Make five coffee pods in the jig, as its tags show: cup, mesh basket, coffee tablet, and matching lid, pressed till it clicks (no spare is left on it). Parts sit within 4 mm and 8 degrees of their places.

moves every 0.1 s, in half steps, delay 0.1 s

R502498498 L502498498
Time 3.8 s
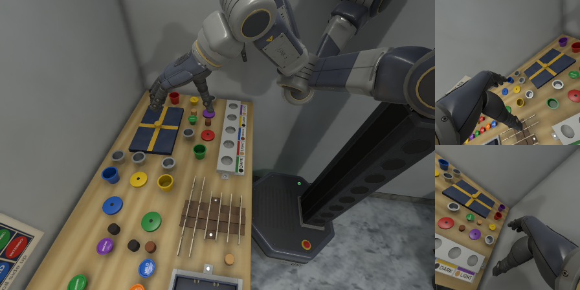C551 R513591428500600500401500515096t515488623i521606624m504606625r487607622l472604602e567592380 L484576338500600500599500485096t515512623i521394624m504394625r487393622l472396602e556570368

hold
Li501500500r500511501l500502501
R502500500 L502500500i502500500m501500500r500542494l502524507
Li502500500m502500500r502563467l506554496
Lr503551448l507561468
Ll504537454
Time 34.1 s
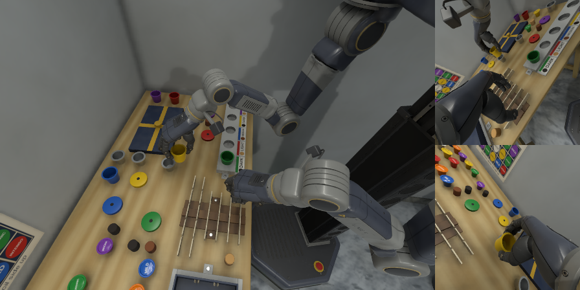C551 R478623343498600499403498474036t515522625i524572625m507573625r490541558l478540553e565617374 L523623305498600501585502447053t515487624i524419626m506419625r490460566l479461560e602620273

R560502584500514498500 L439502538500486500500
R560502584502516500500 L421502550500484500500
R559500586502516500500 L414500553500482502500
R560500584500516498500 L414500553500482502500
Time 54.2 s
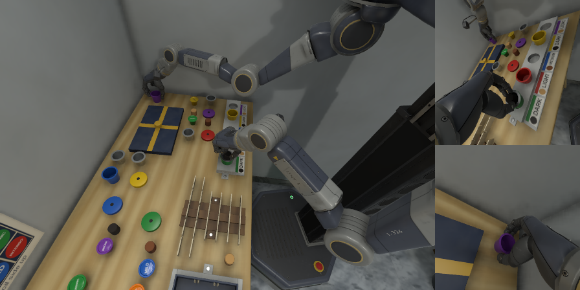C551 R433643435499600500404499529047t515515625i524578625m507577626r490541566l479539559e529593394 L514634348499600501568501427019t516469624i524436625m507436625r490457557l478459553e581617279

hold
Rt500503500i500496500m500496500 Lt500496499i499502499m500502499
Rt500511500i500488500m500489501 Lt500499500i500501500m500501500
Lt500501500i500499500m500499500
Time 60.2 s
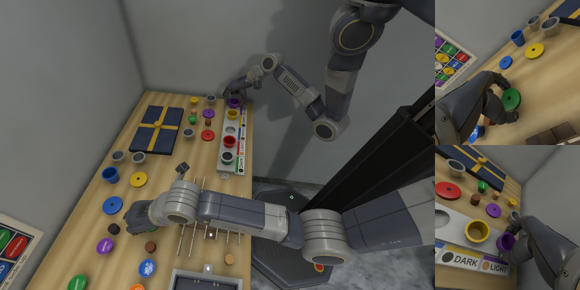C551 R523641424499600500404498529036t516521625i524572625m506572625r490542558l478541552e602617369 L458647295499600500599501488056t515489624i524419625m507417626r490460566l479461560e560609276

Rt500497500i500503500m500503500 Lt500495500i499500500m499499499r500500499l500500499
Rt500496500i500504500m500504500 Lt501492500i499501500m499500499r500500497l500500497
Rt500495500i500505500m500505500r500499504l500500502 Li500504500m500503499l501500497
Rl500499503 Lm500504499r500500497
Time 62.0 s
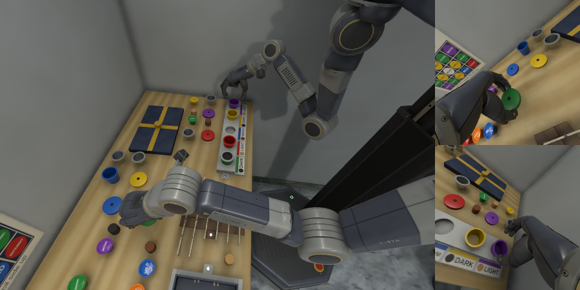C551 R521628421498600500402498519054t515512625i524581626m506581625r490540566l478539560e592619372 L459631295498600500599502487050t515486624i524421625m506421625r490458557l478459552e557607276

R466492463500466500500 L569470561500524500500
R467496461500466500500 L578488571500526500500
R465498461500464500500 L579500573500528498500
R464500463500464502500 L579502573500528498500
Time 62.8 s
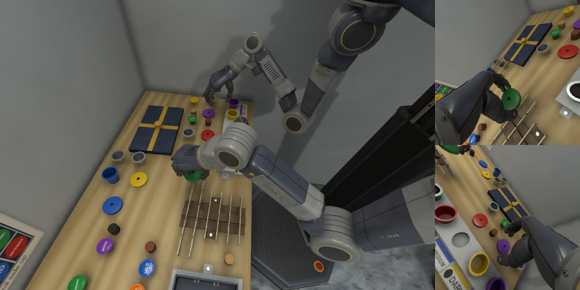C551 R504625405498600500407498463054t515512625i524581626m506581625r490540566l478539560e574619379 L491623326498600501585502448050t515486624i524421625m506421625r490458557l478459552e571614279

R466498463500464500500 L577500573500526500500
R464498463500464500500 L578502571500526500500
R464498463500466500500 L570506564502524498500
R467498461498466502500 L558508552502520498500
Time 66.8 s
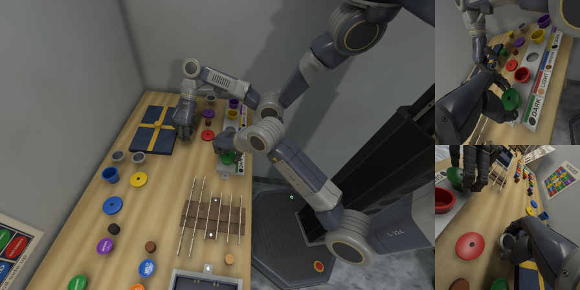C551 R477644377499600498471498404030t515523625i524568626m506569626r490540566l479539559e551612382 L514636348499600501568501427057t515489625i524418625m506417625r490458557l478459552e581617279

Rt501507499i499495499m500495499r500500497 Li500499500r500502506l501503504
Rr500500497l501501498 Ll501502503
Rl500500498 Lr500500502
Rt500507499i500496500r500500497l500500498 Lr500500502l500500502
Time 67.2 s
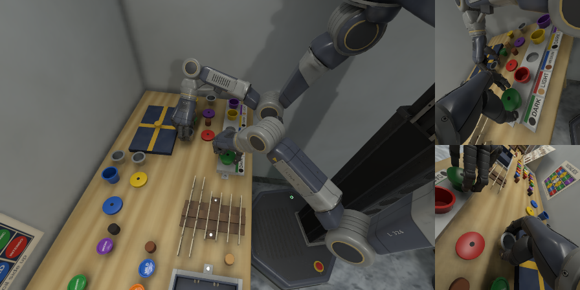C551 R477644377499600498471498404029t515525624i523569625m506569625r490540562l479540556e551612382 L514636348499600501568502427059t515490625i524417625m506416625r490459563l479461556e581617279

Rl500500498 Lr500500502
L502498498l500500502
Rr500501498l500501498 L502490498
L502482498t500497500i500504500m500504500r500501501l501500502
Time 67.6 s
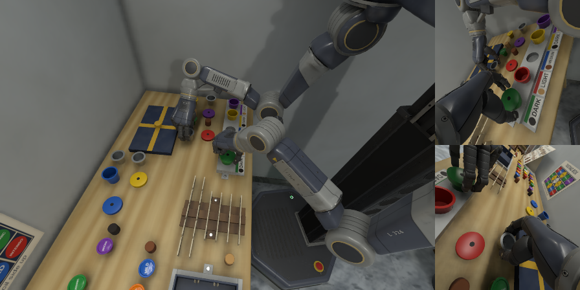C551 R477644377499600498471498404029t515524624i524569626m506569625r490540559l479540554e551612382 L514636348499600501568502427059t515491625i524416625m506416625r490459565l478461558e581617279

L500480498t500489500i500512500m500512500
Rr500502499 L500482498i500512500m500512500
L502488498t500489500i500511500m500511500
L502494498t500496500
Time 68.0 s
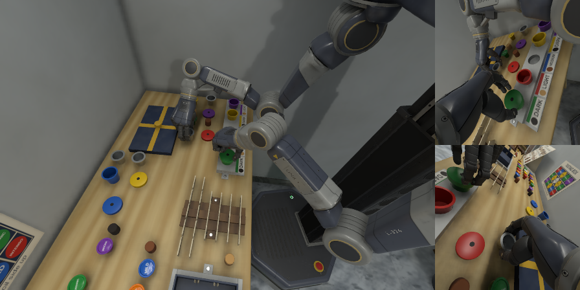C551 R477644377499600498471498404029t515524624i524569626m506569625r490542557l478541552e551612382 L514632348499600501568502427038t515481625i524428625m506427625r490460566l479462560e580617279

Lt500496500
Lt500499500
L502504500t501494499i500503499m500503499r500500499l500499499
L502508500t500497500i500501500m500501500r500499500l500499500
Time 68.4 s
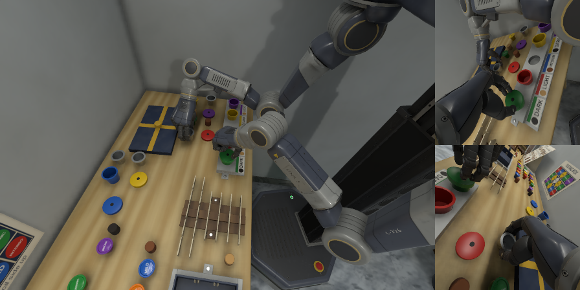C551 R477644377499600498471498404029t515524624i524569626m506569625r490543557l478541552e551612382 L514632348499600501568502427030t515477625i524432625m506432625r490460566l479461560e579617279

L502510498t500498500
L502512498m500499500r500500501
L502512498i500499500
L502514498
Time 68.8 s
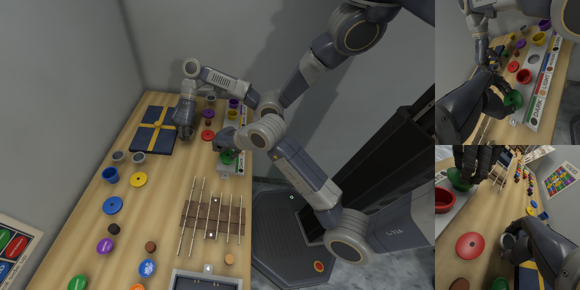C551 R477644377499600498471498404029t515524624i524569626m506569625r490543557l478541552e551612382 L514633348498600501568502427026t515474625i524433625m506433625r490460566l479461560e580617279

hold
Lm500498501
hold
L504514497
hold
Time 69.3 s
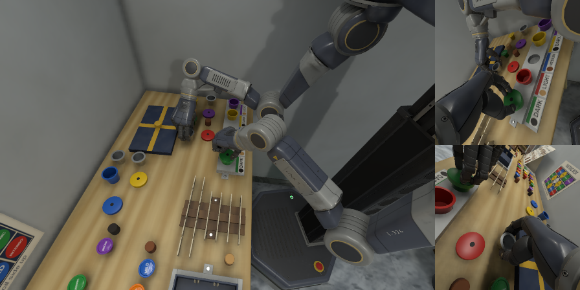C551 R477644377499600498471498404029t515524624i524569626m506569625r490543557l478541552e551612382 L514634348498600502568502427026t515474625i524433625m506433625r490460567l479461560e580617279

hold
L502516498
L502518498m501498501
L504520499
hold
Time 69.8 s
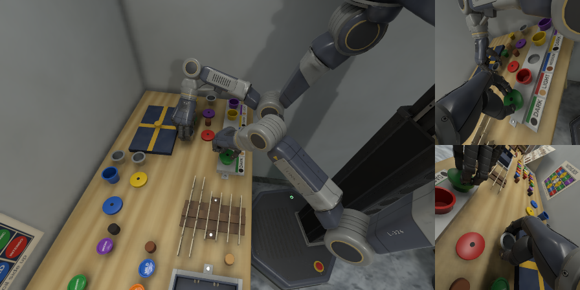C551 R477644377499600498471498404029t515524624i524569626m506569625r490543557l478541552e551612382 L514634348498600501568502427027t515474624i524432625m507432625r490460567l479461560e580617279

hold
Lm500498501
L504520499
hold
R500486500 L504508497t501503499i500497500m500495501
R500462500 L505484495500498498500m500494501
R504434499500504500500 L503462476500492500500t501506500i500496500m500493501
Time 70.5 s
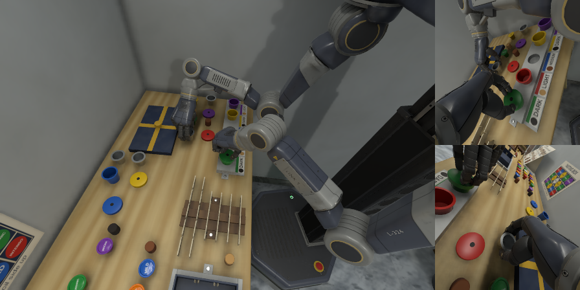C551 R477643377499600498471498404029t515524624i524569626m506569625r490543557l478541552e550611382 L514634348499600501568502427027t515474624i524431625m507432625r490460567l479461560e580617279

R513410496500514500500 L501450442500484502500t500502501i500498500m500498500
R525416491500524500500t502507499i499496499m500497500 L503462412500476500500m500501500
R540444487500532500500 L503484398502474500500i500501500m500503499
R550474486500536498500 L502498393500474500500
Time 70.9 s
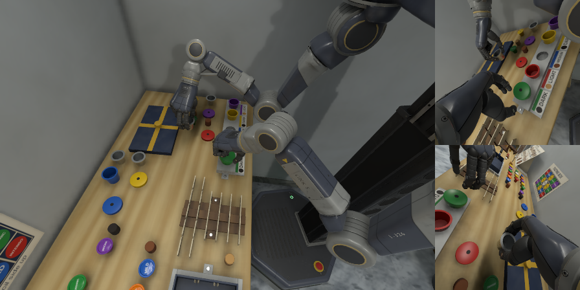C551 R479626377499600498461498408029t515525624i524569626m506569625r490543557l478541552e549611382 L514626337499600501576502435036t516478624i524428625m507426626r490460567l479461560e583618277

R552492485500536498500 L500500393498474500500
R552498487500536500500 L500500393500472500500
R552500487500536500500 L502500393500472500500
R552500487500536500500t499507499m500497499 L502500393498474500500
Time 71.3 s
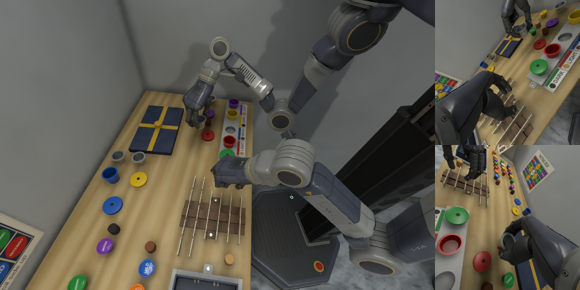C551 R490623374499600499437498422029t516525624i524569626m506569626r490543557l478541552e563616378 L514625313498600501588502452034t516478625i524429625m507429625r490460567l479461560e594619274

R552500485500536500500 L501500395498474500500
R550502484500538500500 L499502395500472500500
R550504486500538500500 L499506395500472500500
R552506487500536498500 L500512403498476500500
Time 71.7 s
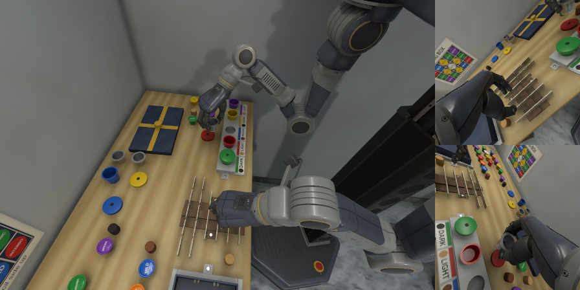C551 R501623371498600499418498443029t515524624i524569626m506569626r490543557l478541552e580619377 L514626289498600501596502472034t516478625i524429625m507429625r490460567l479461560e601620274

R552510487500536498500 L501520415498480500500
R548512486500534500500 L501518442500484500500
R544510490500530500500 L503508476
R531508494500522500500
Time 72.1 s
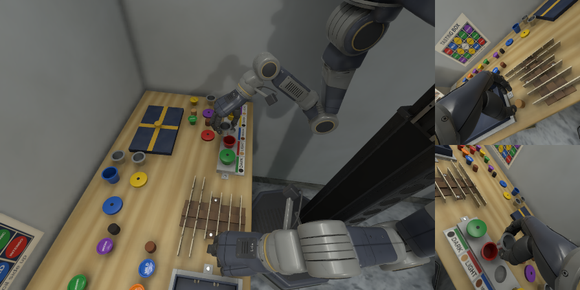C551 R512625368498600500405499468029t515524624i524569626m506569626r490543557l478541552e600618379 L514629271498600501599502487034t516478625i524429625m507429625r490460567l479461560e604619275

R514504498 L500500500
hold
hold
hold
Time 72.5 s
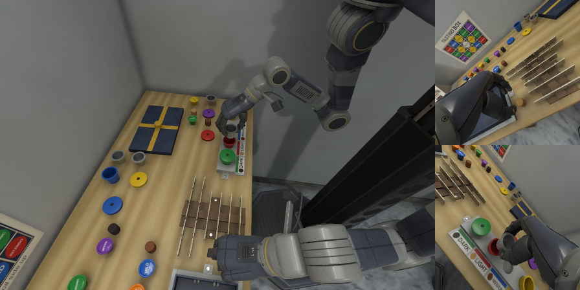C551 R516626367498600500403498477029t515524624i524569626m506569626r490543557l478541552e607616381 L514629270498600501599502488034t516478625i524429625m507429625r490460567l479461560e604619275

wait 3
L502500502
hold
L502498502
hold
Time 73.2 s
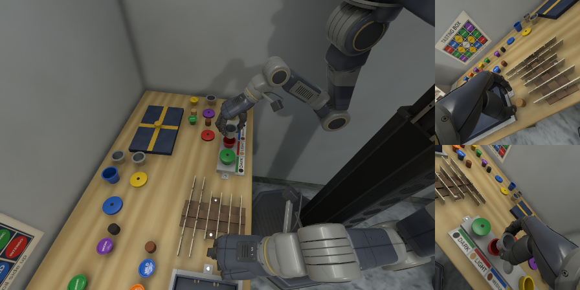C551 R516626367499600500403499477029t515524624i524569626m506569626r490543557l478541552e607616381 L514629271498600501599502488034t516478625i524429625m507429625r490460567l479461560e604619275

hold
hold
R502512498
R502524498
R504528499
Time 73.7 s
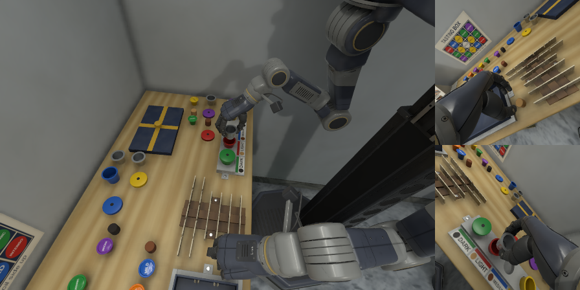C551 R516628367499600500403499477029t515525624i524569626m506569626r490543557l478541552e607616381 L514629271498600501599502488034t516478625i524429625m507429625r490460567l479461560e604619275

R502526500
R502524500
R502518500t501505499i500497500
R502510500t500502500i500499500m500499500
